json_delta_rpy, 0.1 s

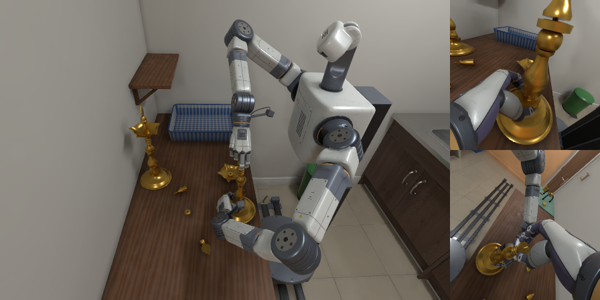R 349 107 1099, 0 0 -100, 8 100 0, 25, tips 16 28 124, 24 65 125, 7 70 125, -10 43 56, -22 42 51. L 352 110 852, -63 -45 -64, -50 86 -11, 40, tips 17 -19 124, 24 -77 125, 7 -70 125, -10 -43 56, -22 -42 51. Base. Camera 476 770 1721, -6 -76 -64, -100 5 4

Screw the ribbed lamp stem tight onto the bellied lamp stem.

{"right": {"position": {"x": 0.0, "y": -0.6, "z": -0.1}, "rotation": {"roll": -0.2, "pitch": 0.1, "yaw": -5.4}, "grip": 0.10, "thumb": {"thumb_x": -0.5, "thumb_y": -1.2, "thumb_z": 0.4}, "index": {"index_x": 0.0, "index_y": 1.0, "index_z": 0.5}}, "left": {"grip": 0.26}}
